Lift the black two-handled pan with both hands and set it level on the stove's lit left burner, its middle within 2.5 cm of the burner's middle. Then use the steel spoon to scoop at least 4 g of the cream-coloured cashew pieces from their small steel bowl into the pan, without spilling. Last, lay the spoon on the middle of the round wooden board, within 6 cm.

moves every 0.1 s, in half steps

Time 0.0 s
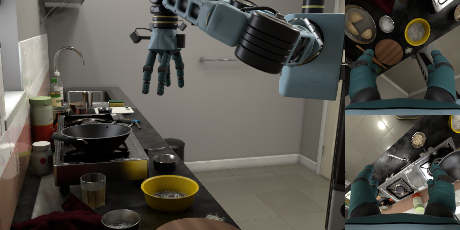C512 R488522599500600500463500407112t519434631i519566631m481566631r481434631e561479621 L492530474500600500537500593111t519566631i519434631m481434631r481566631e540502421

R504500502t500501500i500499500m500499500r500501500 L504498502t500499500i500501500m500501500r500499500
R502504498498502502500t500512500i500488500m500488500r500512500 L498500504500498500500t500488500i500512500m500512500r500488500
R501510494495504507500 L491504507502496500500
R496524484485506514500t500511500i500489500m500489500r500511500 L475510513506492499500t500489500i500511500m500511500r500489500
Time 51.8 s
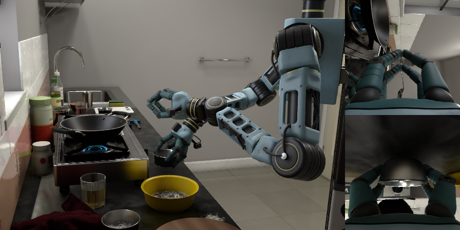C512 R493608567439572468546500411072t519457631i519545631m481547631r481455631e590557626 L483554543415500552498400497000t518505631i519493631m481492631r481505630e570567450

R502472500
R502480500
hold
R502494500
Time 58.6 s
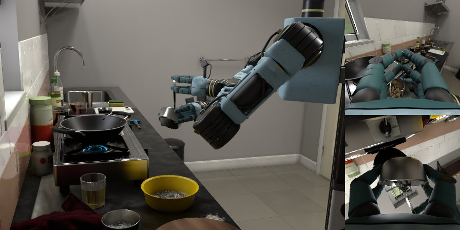C512 R497574576424509436560471425072t519457631i519545631m481547631r481455631e593531649 L500543578415497553553502585000t519506631i519494631m481494630r481506630e526555476

R501488488554498464500e540540496 L472500449549500468500
R505490489553496466500 L474504451545500471500
R502490496553498468500 L475510453545500471500e512496448
R498490498555502468500 L470514449549500468500e514494444
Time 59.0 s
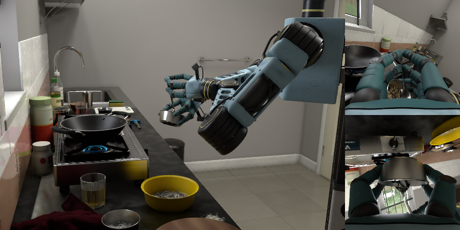C512 R497574575432547445556486418072t519457631i519545631m481547631r481455631e598537648 L495543568415497552550466579000t519506631i519494631m481493630r481506630e529555466

R493492495559502465500 L468522445554500464500e520494441
R493492493558502463500 L465530441558500463500e525496439
R495494491560502463500 L468538443560500461500
R497494490558502463500 L470546445560500461500
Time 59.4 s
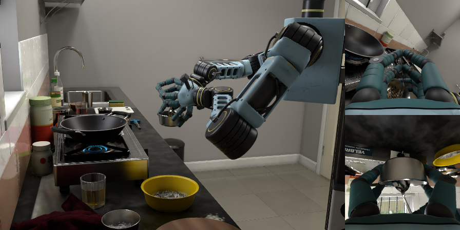C512 R496574575444576466554503416072t519457631i519545631m481547631r481455631e586534645 L488548559414498552539432562000t519506631i519494631m481493630r481506630e532554455

R497496490560500463500 L472552449560500461500
R495496491558500463500 L477558454560500461500
R495498491560500463500 L479564460562500461500
R495498491561500465500 L482570466562500461500e530504477
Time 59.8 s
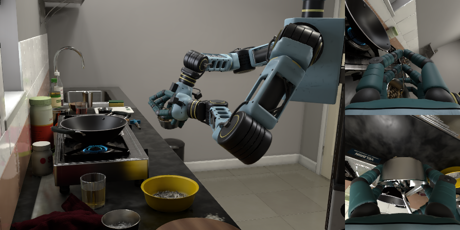C512 R496574574460591491556517419072t519457631i519545631m481547631r481455631e570527635 L484557551414498551524410537000t519506631i519494631m481493630r481506630e538554447

R497500490561500465500e411446403 L487572471562500461500
R497500490559500465500e422448398 L490572479560502461500
R497500492551502470500 L494570487556502464500t500479489i500531477m500529480
R499500494542502475500 L499562492551502466500
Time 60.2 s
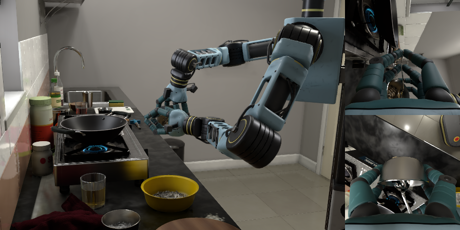C512 R496575574482595526562531428072t519457631i519545631m481547631r481455631e557519620 L481570546414499551501400500000t519506632i519494631m481493630r481506630e543555445

R500500496528502485500 L502552496541500471500
R500500500519502492500 L502540500534500478500
R500502500510500497500 L502530502528500483500
R500502502504500500500 L500522500523500485500
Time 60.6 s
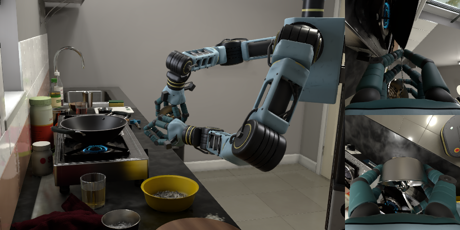C512 R496575573488593536564535432072t519457631i519545631m481547631r481455631e553518611 L480577546414500551488403480000t518507632i519495630m481493631r481505630e546558446

R500500502498500502500 L497512492515500490500
R502500502492500505500 L492498485506500495500
R502498502489500507500 L490488479496500502500
R502498504487500509500 L487480475492500505500
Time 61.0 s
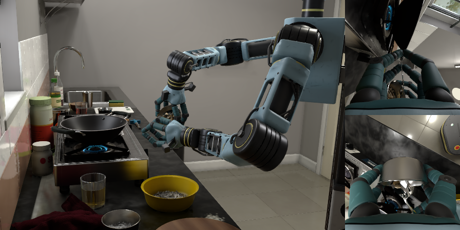C512 R496575573486593533563534431072t519457631i519545631m481547631r481455631e554518613 L479578544414501551486404477000t518506632i519494631m481493630r481506630e547557445

R504498504485500510500 L487476473489500507500
R504498504485500510500 L487474473489500507500
R504498502485500510500 L487474477489500507500
R504498502489500507500 L490480483
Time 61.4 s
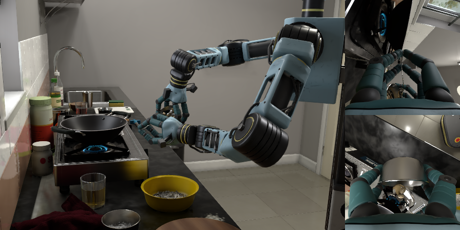C512 R496575573480595524561531427072t519457631i519545631m481547631r481455631e556519618 L476573539414501551490402484000t518506632i519494631m481493630r481506630e545553440

L495484491494500505500
R502498502
hold
L502498500
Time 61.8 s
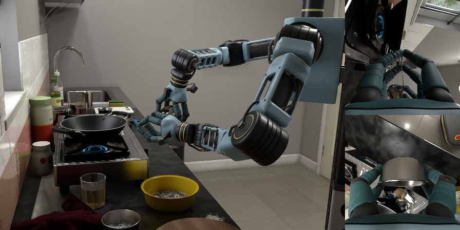C512 R496575574479595522561531427072t519457631i519545631m481547631r481455631e557519620 L475572538414500551491401486000t518506632i519494631m481493630r481506630e545552439

Lt500479488i500531478r500477486
hold
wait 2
R504498502 L504498502
R507498505 L504498504
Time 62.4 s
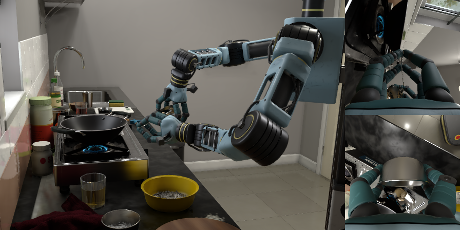C512 R496575574479595522561531427072t519457631i519545631m481547631r481455631e557519620 L475572538414500551491401486000t518506631i519494631m481493630r481506630e545552439

L505498506
hold
hold
hold
L499494492
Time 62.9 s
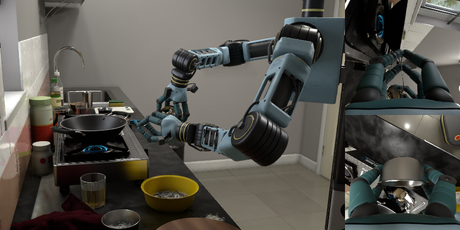C512 R496575574479595522561531427072t519457631i519545631m481547631r481455631e557519620 L476572538414500551491401486000t518506631i519494631m481493630r481506630e545552440

L494486483498500502500
L486476467494500505500
L475464454492500505500e484454464
L458454446492498505500e478444462
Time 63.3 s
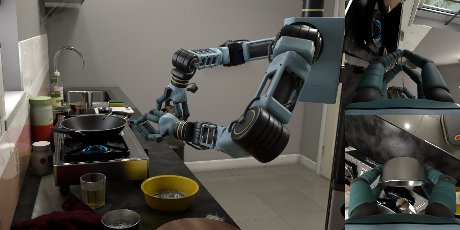C512 R496575574479595522561531427072t519457631i519545631m481547631r481455631e557519620 L473569533414500551493401488000t518506631i519494631m481493630r481506630e544548436

L440444446492496505500
L422436448492496505500
L412432451491494505500
L407436456491494507500
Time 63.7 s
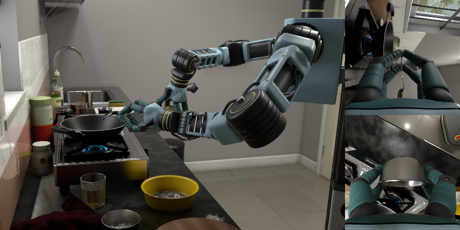C512 R496575574479595522561531427072t519457631i519545631m481547631r481455631e557519621 L461559524413500549496400493000t518506631i519494631m481493630r481506630e540538430

R502500502498500500500 L405444460489494507500
R502498502494500503500 L402458473485496508500i500530479
R504498502491500505500 L397472481483496510500
R504496502483500512500 L396484489479494510500
